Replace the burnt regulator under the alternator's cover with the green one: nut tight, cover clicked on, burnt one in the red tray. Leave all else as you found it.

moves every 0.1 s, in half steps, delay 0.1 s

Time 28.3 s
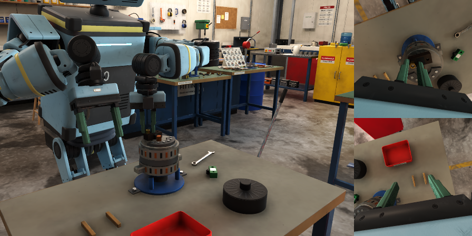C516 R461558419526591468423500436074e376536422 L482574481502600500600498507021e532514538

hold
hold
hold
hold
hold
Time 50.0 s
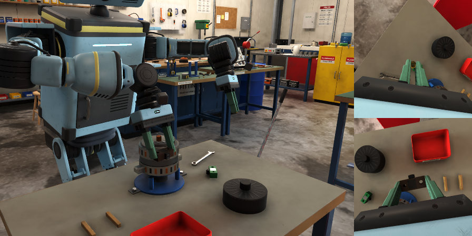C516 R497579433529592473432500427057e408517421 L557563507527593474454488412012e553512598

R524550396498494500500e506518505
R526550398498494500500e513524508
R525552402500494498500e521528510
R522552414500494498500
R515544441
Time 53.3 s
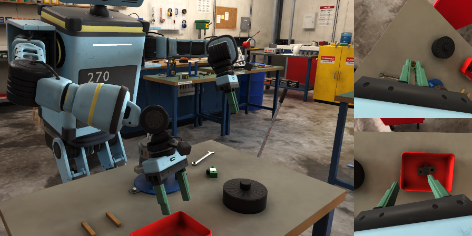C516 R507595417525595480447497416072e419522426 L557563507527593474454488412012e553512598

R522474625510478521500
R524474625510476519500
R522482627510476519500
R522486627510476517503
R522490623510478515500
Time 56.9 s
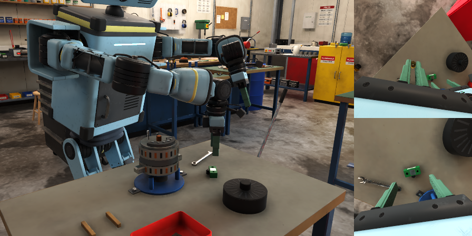C516 R536599496500600500499500400079e472527456 L574563532530593478468488406012e557512621

R498520502
hold
hold
R502522500500498500500
R502544500
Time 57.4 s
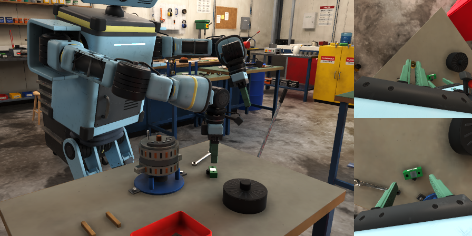C516 R536602497500600500499500400079e472529456 L574563532530593478468488406012e557512621

R502556500500498500500
R502550498
R500546498
R500536500
R500520500
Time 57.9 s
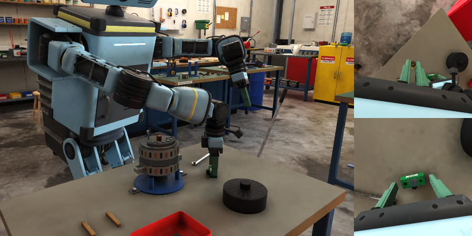C516 R536616497500600500500500400079e472537461 L574563532530593478468488406012e557512621

hold
hold
R500500500500500500468
hold
hold
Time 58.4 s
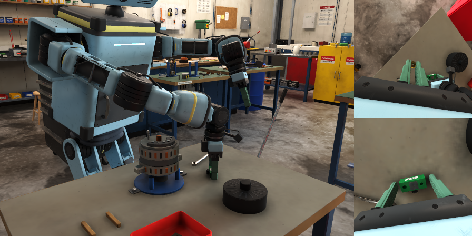C516 R537617497500600500500500400069e472537461 L574563532530593478468488406012e557512621

hold
hold
hold
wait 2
R498476500500496500500
R494450501500486500500
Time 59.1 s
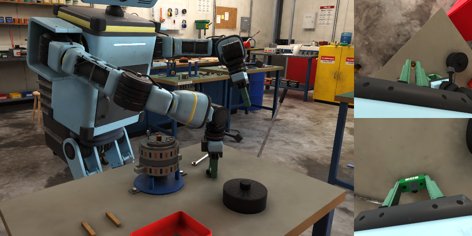C516 R536616497500600500501500400057e472536460 L574563532530593478468488406012e557512621

R482430502500456500500
R467428504500424502500
R459428503500406502500
R457432505500400502500
R457434505502398500500
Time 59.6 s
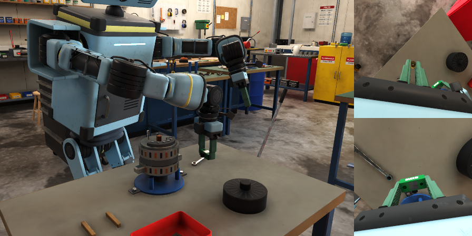C516 R528597497500600499564499423057e468524450 L574563532530593478468488406012e557512621

R457436505502398502500
R455436505500398502500
R455434505500398500500
R457434505500398500500e481452476
R457436503500400502500
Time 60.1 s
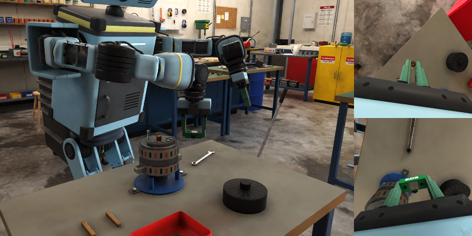C516 R516579498501600500600499508057e463512442 L574563532530593478468488406012e557512621

R457438503500404502500
R461444504500410500500
R470456503500430500500
R479470504500450502500
R490486501500474502500
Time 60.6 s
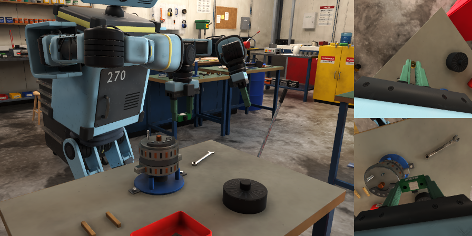C516 R507566499500600500570500571057e458505438 L574563532530593478468488406012e557512621

hold
hold
hold
B498497495
B494491482
R498498500 B489483467
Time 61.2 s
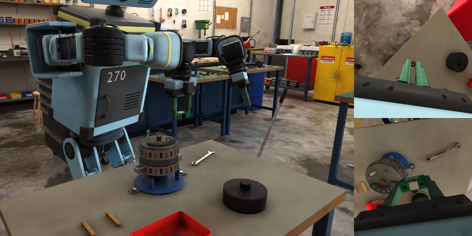C516 R505566498500600500568500573057e454505437 L574563530530593477467488406012e556512617

B486478457
B486477457
B489483467
B495492484
hold
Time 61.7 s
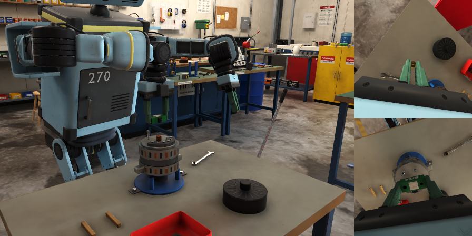C516 R485566484501600500577499564057e429505431 L557563507527593474455489411012e553512598

hold
hold
R496500498
hold
hold
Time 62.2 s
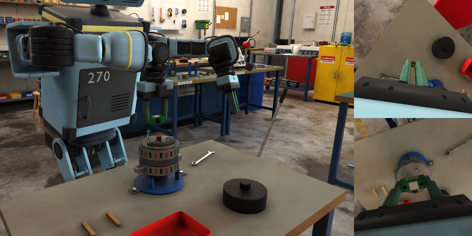C516 R485566484500600500577500563057e429505431 L557563507527593474454488412012e553512598

hold
hold
hold
R489514507500496500500
R483528512498492500500
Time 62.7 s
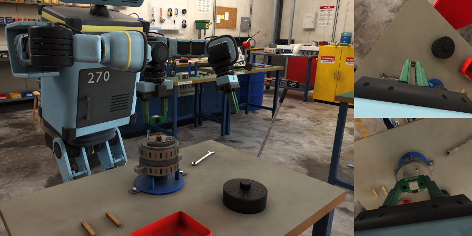C516 R485566484500600500577500564057e429505431 L557563507527593474454488412012e553512598

R487522509
hold
hold
R500500500
R500506500
R500510500
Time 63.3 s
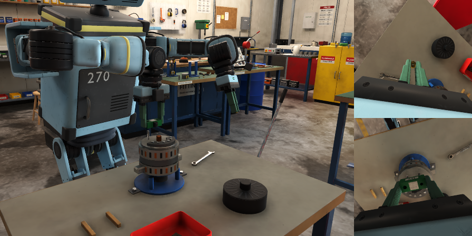C516 R483570486500600499575500566057e429507431 L557563507527593474454488412012e553512598

R500512498
R502510498500502500500
R500512500
R500512500
R500512500
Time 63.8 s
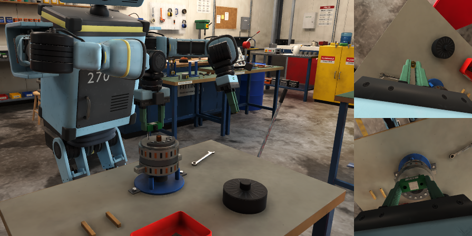C516 R483573486500600499576500565057e429509431 L557563507527593474454488412012e553512598

R500512500
R500514500
R498514500
R498514500
R498514500
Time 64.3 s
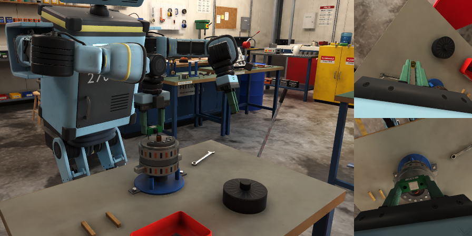C516 R483576486500600499576500565057e429511431 L557563507527593474454488412012e553512598

R500514500
R500514500
R498514500
R498516500
R498516500
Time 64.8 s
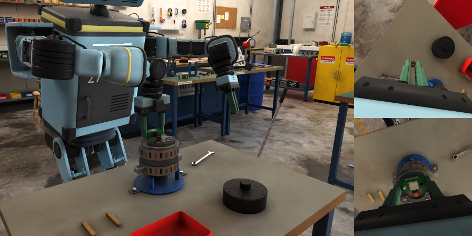C516 R483579486500600499576500565057e429512431 L557563507527593474454488412012e553512598

R498514500
R498512500
hold
hold
R500500500500500500500
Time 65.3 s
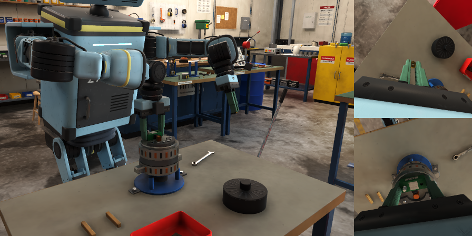C516 R483580486501600500576499565057e429513431 L557563507527593474454488412012e553512598

hold
hold
hold
R502500500500500500516
hold
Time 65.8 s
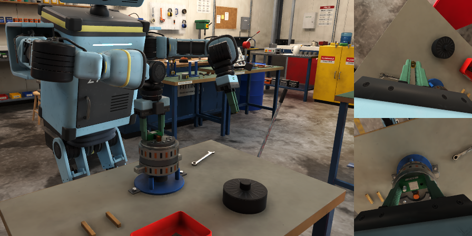C516 R483580486501600500576500565057e429513431 L557563507527593474454488412012e553512598

hold
hold
hold
hold
R498482498
R497462494500506500500
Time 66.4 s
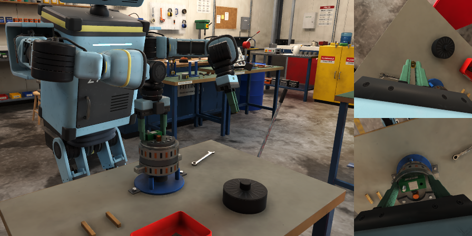C516 R483579486501600500576500565073e429512431 L557563507527593474454488412012e553512598

R495442475496528498500
R491436453494552495496
R488448428495572491500
R484470414495586487500 L496500498
R484486410496594485497 L479502492502494504500
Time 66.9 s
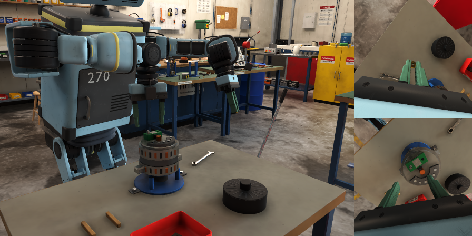C516 R481566471506600494598496519069e418505425 L557563507527593474454488412012e553512598

R484492410496594483495e436492477 L455500485501486508500
R484496408496594481500e436494479 L430500476503478512500
R484496408498594480497 L409500470502474516500
R482500409500592478500 L395504466504470519500
R484498408503592476500 L391500464504468519500
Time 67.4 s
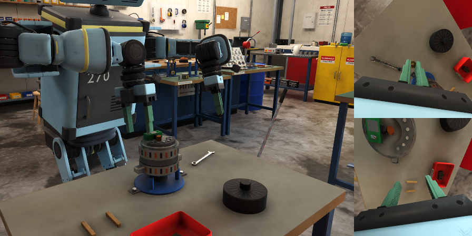C516 R477564447514598484575479438061e400505419 L537563500520596480475485404012e552512584

R484500410505592474500 L389500463506466519500e484500410
R482500409505592472495 L390500461506466517500e478500407
R482500409505590470500 L389500463508466517500e470504408
R484498410508590469500 L389502463508466517500e464508409
R484498410510588467500 L391502464508466515500e458508411
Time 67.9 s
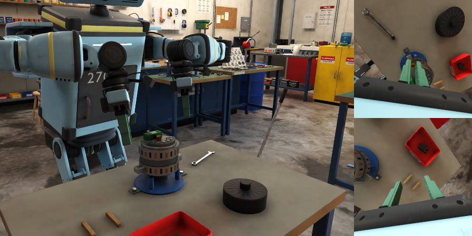C516 R473564425521595475505474404056e388508418 L510563491510599490505490401012e547513564

R484502412510588465495 L391506464508466515500e453512414
R486498414510582465500 L397508464509466513500
R484500424512574467500 L409516470509470511500
R489498440509558473500 L438526479505480507500
R493498459506540483500 L467528488502490504500
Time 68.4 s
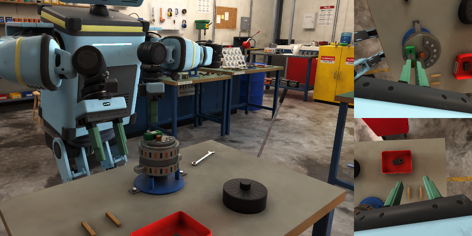C516 R469564401528590467429496430051e376513418 L483567482501600500535500406012e533517540

R498498480503520490500 L488520497
hold
hold
L500500500500500500500
hold
L502504500
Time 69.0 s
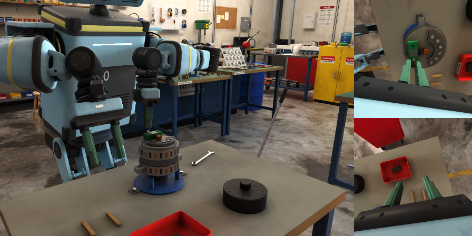C516 R469563399529589465423500436051e375513418 L481570481500600500537500407012e532519539

L502510498500500498500
L502512496500500496500
L500512498
L500510500
L500512500
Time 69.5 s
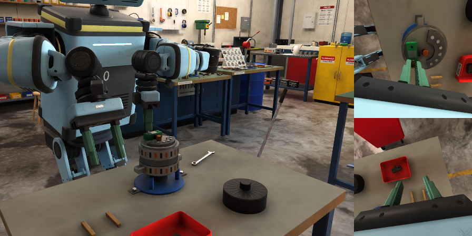C516 R469564399529589465423500436051e375513418 L481572481502600500537500407012e531520539

L500510500
L500506500
L500500500
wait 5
L498500500500546500500
L498500500500594500500
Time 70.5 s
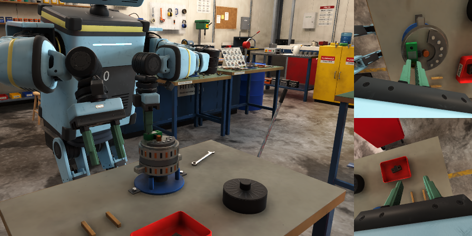C516 R469563399529589465423500436051e375513418 L482574481502600500533500406012e531520539

L498500500500614500500
L498500500500614500500
L498500500502614500500
L498502500502616500500
L498502502500616500500
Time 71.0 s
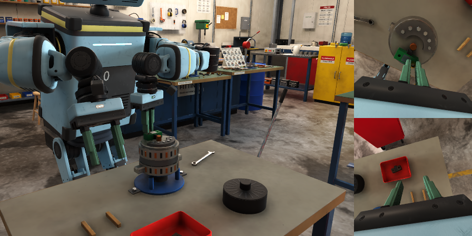C516 R469563399529589465423500436051e375513418 L482574481502600500436501424012e532519538

L498502502500616500500
L500502502502616500500
L500502502502614500500
L500502502500614500500
L500502502500616500500
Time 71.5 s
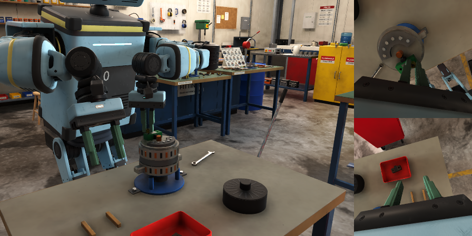C516 R469564399529589465423500436051e375513418 L482574481501600500405501530012e532517539

L500502502502614498500
L500502502502614498500
L500502502502614500500
L500502502500616500500
L500502500500616500500
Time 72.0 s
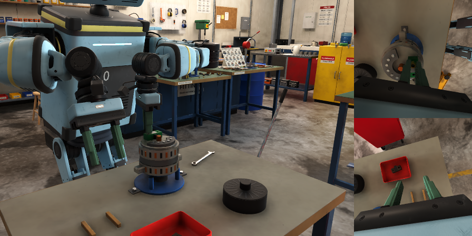C516 R469564399529589465423500436051e375513418 L481574481501600500480500598012e532515538

L500502500502614498500
L500502500502614498500
L500504500502616500500
L500504500500616500500
L500504500500614500500
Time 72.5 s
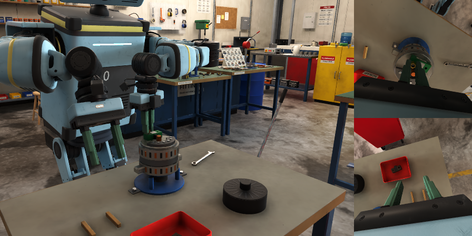C516 R469563399529589465423500436051e375513418 L482574481502600500569499572012e532514538

L500504500502614500500
L500504500502614500500
L500504500500614500500
L500504500500608500500
L498504500502574498500
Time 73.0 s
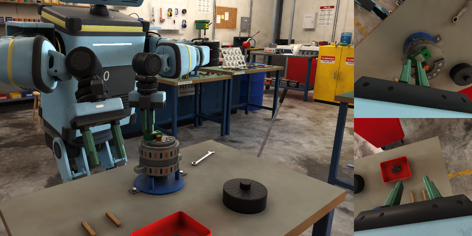C516 R469564399529589465423500436051e375513418 L482574481501600500597499476012e532514538

L498504500500536498510
L498504500500512500509
hold
hold
hold
hold
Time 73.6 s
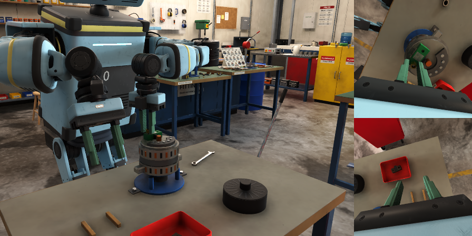C516 R469563399529589465423500436051e375513418 L481574481502600500588499452021e532513538

L500500500500452500500
L500500500500404500500e500496500
L500500500500384500500
L500498500500384500500
L500500500500384500500
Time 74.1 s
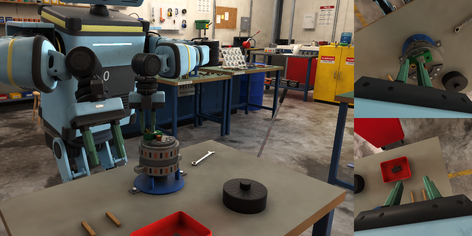C516 R469563399529589465423500436051e375513418 L481574481502600501599498516021e532513538

L502500500498384500500
L500500500498382500500
L500500500500382500500
L500500500500384500500
L500500500500384500500
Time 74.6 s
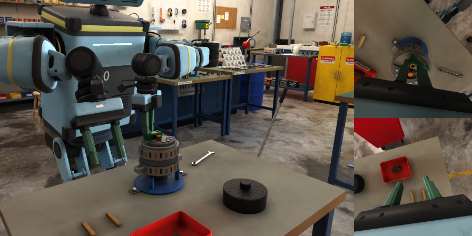C516 R469563399529589465423500436051e375513418 L481574481502600500522499598021e532515538

L500500500498384500500
L500500500498384500500e500500500
L500500500500384500500
L500498500500384500500
L500500500498384500500
